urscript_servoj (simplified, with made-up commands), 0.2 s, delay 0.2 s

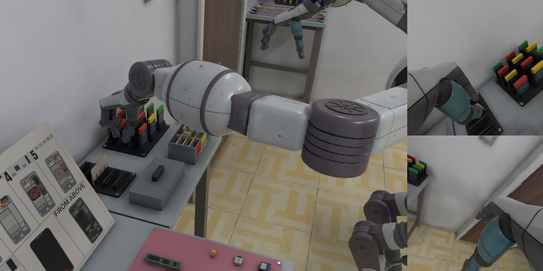R joints 140 36 -81 130 72 -98 91, 601 -5 240, 0 0 -100, 100 0 0, 119, tips 21 -14 152, 30 130 154, 6 130 155. L joints -13 102 46 89 88 -46 17, 785 632 136, 8 -1 -100, -99 -7 -8, 3, tips 21 -41 153, 24 -75 155, 9 -54 92. Torso joints 286. Base. Camera 84 1313 738, 45 -72 -53, -83 -55 4
right: servoj([2.4381, 0.6311, -1.4148, 2.2606, 1.2636, -1.7075, 1.5836])
right: rq_move(0)
right: set_thumb([0.021, -0.014, 0.152])
right: set_index([0.030, 0.130, 0.154])
right: set_middle([0.006, 0.130, 0.155])
left: servoj([-0.2237, 1.7829, 0.8035, 1.5585, 1.5361, -0.8082, 0.2906])
left: rq_move(249)
left: set_thumb([0.021, -0.041, 0.153])
left: set_index([0.024, -0.075, 0.155])
left: set_middle([0.009, -0.054, 0.092])
set_torso([0.286])
set_base([0.000, 0.000, 0.0000])

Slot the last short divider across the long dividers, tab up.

left: servoj([-0.2416, 1.8578, 0.7540, 1.4643, 1.3695, -0.8332, 0.6325])
left: set_index([0.023, -0.075, 0.155])
left: set_middle([0.009, -0.054, 0.093])
